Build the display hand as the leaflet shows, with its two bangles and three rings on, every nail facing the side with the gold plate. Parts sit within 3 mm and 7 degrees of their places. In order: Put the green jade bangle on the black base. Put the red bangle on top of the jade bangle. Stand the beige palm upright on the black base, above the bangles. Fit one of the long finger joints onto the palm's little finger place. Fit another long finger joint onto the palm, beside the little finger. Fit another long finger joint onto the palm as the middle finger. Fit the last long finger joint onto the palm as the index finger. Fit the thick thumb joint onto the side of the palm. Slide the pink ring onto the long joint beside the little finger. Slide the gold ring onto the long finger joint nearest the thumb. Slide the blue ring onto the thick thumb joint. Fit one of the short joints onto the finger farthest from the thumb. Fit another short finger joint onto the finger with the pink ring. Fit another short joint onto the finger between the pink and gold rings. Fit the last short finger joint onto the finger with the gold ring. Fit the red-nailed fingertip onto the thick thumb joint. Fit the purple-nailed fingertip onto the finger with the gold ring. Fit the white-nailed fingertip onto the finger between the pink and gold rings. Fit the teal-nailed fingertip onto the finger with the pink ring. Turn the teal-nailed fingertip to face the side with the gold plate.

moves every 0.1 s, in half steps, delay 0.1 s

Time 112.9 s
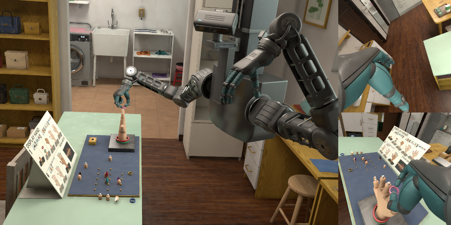C521 R447686748519594472427494432009t518529607i518563608m506544565r490542558e533663746 L559579499501600500589500545096t515512623i521394624m504394625r487393622e630603492

R500502500r500499502
Rm500500502
R500500500
R498502503497500498500
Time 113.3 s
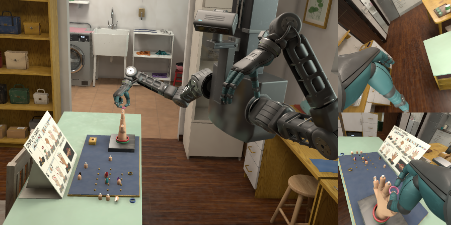C521 R447686748519594472427494432009t518529607i518563608m506544568r490541559e533663746 L559579499501600500589500545096t515512623i521394624m504394625r487393622e630603492

R496506507493500496500
R495508504494500494500
R498508499
R501508498
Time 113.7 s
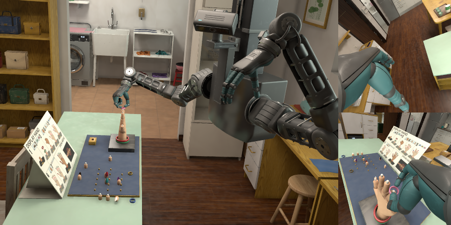C521 R447688749522592469427494432009t518529607i518563608m506544568r490541559e531662746 L559579499501600500589499545096t515512623i521394624m504394625r487393622e630603492

R501510498
R500516500
R501522498
R501526498
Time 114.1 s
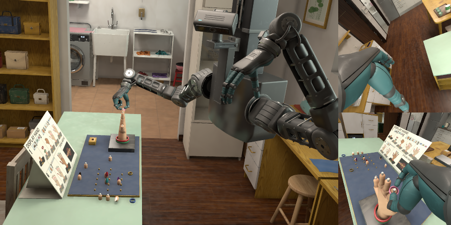C521 R447691748522592469427494432009t518529607i518563608m506544568r490541559e531663745 L559579499501600500589500545096t515512623i521394624m504394625r487393622e630603492

R499528497
R499528497
R499524497
R501516498
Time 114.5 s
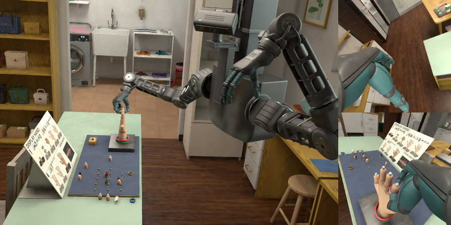C521 R447697748522592469427494432009t518529607i518563608m506544568r490541559e532664744 L559579499501600500589499545096t515512623i521394624m504394625r487393622e630603492

R500510500
hold
hold
hold
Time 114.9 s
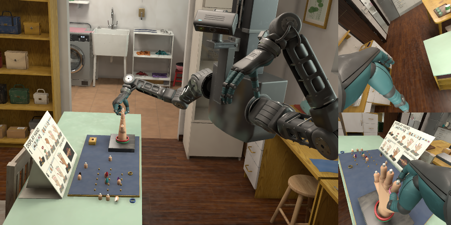C521 R447698748522593469427494432009t518529607i518563608m506544568r490541559e532665744 L559579499501600500589499545096t515512623i521394624m504394625r487393622e630603492

R500500500t499501499i500498499
R500498500t499500500i500499500
Rt500498500i500502500
R500496500t500495500i500505500
R500488500t500492500i499510499m500500502r500500502
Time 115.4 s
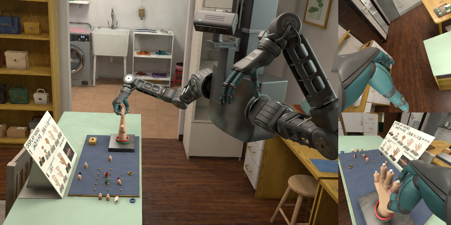C521 R447698748522593469427494432011t518528607i518564608m506544568r490541559e532665744 L559579499501600500589499545096t515512623i521394624m504394625r487393622e630603492

R499478502t499495500i499507500m500499504r500499504e502488508
R500458504i499504500m500499504r500499505
R500442500m500500504
R504440467502508501500r500500502
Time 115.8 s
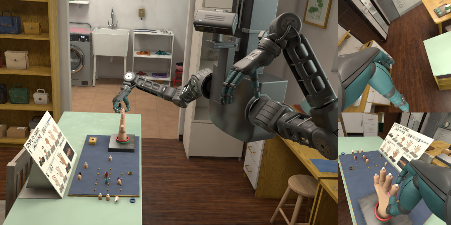C521 R447691748522593469427494432021t517522607i517572608m506543572r490540564e532662746 L559579499501600500589499545096t515512623i521394624m504394625r487393622e630603492

R512452429502516501500
R515482401501522498500r500500501
R508510389501526498500
R503530386503530499500
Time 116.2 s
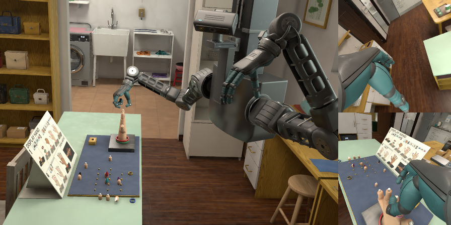C521 R449684732518593468419496442021t517522607i517572608m506544574r490540566e541670742 L559579499501600500589499545096t515512623i521394624m504394625r487393622e630603492

R505538387503532499500
R508544389503532499500
R511550393503532499500
R519554396503532499500
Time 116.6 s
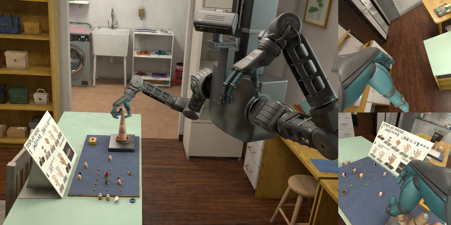C521 R450694705510594468406498465021t517522607i517572608m506544574r490540566e552680734 L559579499501600500589499545096t515512623i521394624m504394625r487393622e630603492

R526556398504532500500
R532558402504532500500
R536562406503530499500
R540566411503528499500
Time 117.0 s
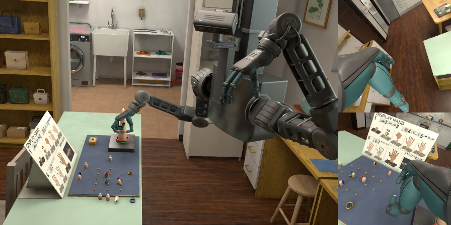C521 R457707684503595469401499488021t517522607i517572608m506544574r490540566e564687723 L559579499501600500589500545096t515512623i521394624m504394625r487393622e630603492

R542570415503528499500
R540576421503526499500e553510453
R536582428504524500500e537494486
R530586445504522500500e523492501
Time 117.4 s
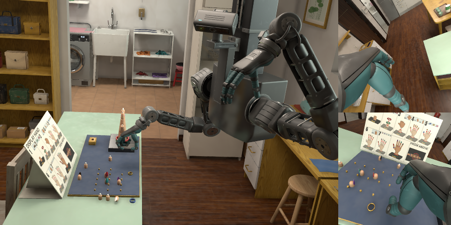C521 R464721668498596471400500505021t517522607i517572608m506544574r490540566e574689713 L559579499501600500589500545096t515512623i521394624m504394625r487393622e630603492

R522584457503518499500e512498496
R513570475501512498500e503500499
R505546489500508500500e499502497
R500524500
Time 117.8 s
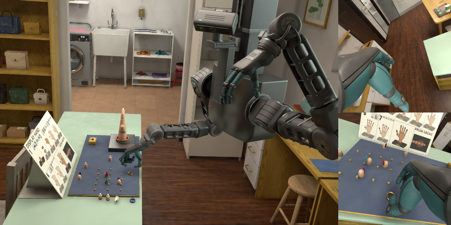C521 R469737661496596473401500517021t517522607i517572608m506544574r490540566e576689713 L559579499501600500589499545096t515512623i521394624m504394625r487393622e630603492

hold
hold
hold
R500512500
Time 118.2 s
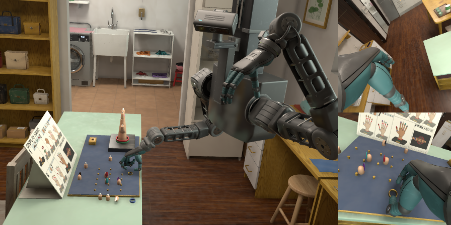C521 R469739661495596473402500518021t517522607i517572608m506544574r490540566e576689713 L559579499501600500589500545096t515512623i521394624m504394625r487393622e630603492

R500524500
R500526500
R499518502
R499510502
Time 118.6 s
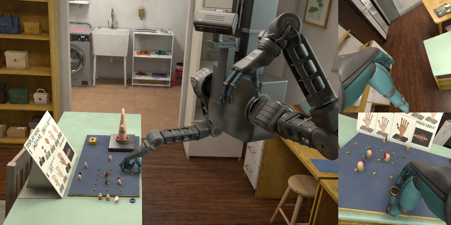C521 R468744661495596473402500518021t517522607i517572608m506544574r490540566e576690712 L559579499501600500589499545096t515512623i521394624m504394625r487393622e630603492

R500504500
hold
hold
Rt501505500i501495500
hold
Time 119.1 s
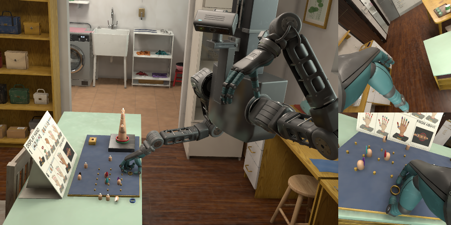C521 R469744661495596473402500518020t517523607i517571608m506544574r490540566e576690712 L559579499501600500589500545096t515512623i521394624m504394625r487393622e630603492

Ri500495500
Ri500495500
Rt500501500i501495500
Rt500502500i501495500
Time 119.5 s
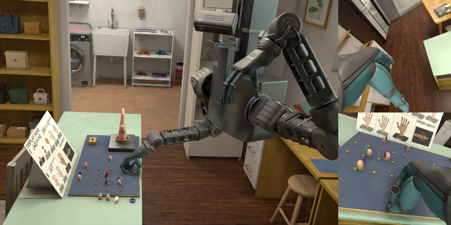C521 R469744661495596473402500518012t518527607i518564608m506544574r490540566e576690712 L559579499501600500589499545096t515512623i521394624m504394625r487393622e630603492

Rt500503500i501495500
Rt500500499i500499499
Rt500502498i500497498m500500499r500500499
Rt500503498i500496498m500500497r500500497
R500498500
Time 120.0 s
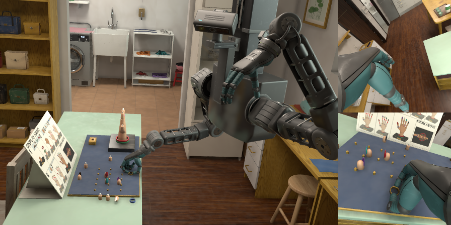C521 R469744661495596473402500518010t518528606i518562608m506544573r490540565e576690712 L559579499501600500589499545096t515512623i521394624m504394625r487393622e630603492

R500488500t500503499i501495498m500500497r500500497
R499472502m500500497r500500497
R495450511503494499500m500500497
R492432523503486499500m500500497r500500497
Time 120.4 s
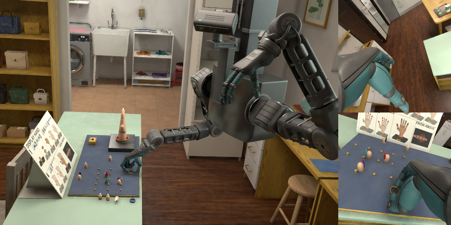C521 R468740661495596473401500517009t518529607i518563608m506544569r490540561e575689714 L559579499501600500589499545096t515512623i521394624m504394625r487393622e630603492

R484418544503478499500
R478410562502470497500m500500497r500501498
R475410574502466497500
R471414579504464498500
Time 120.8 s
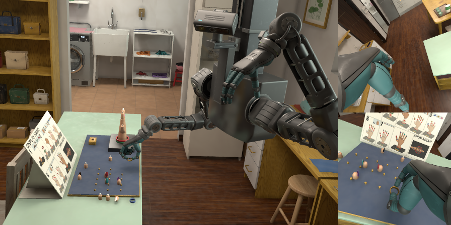C521 R465722672501597475400501499009t518529607i518563608m506544565r490541558e566679733 L559579499501600500589499545096t515512623i521394624m504394625r487393622e630603492

R472420582504462498500t499503498m500501499r500501499
R471422583504460498500
R472424586502460497500
R473426587502460497500
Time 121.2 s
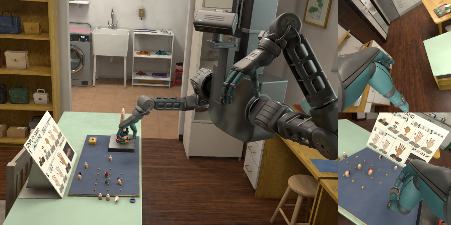C521 R459704690509598480404502471010t518529607i518563608m506545564r490542557e558663748 L559579499501600500589500545096t515512623i521394624m504394625r487393622e630603492

R476428591502460497500
R476432594503460499500
R477438599503462499500
R478446602504464498500
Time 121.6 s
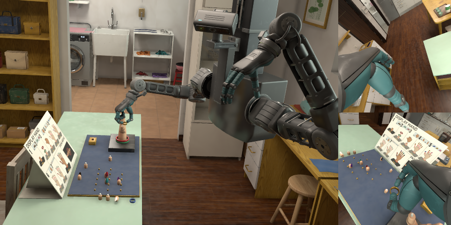C521 R453689710515598485417504445010t518529607i518563608m506545564r490542557e550656752 L559579499501600500589500545096t515512623i521394624m504394625r487393622e630603492

R477464599504468498500
R477484592504474498500
R485508564504482498500
R493524533503490499500e486488503
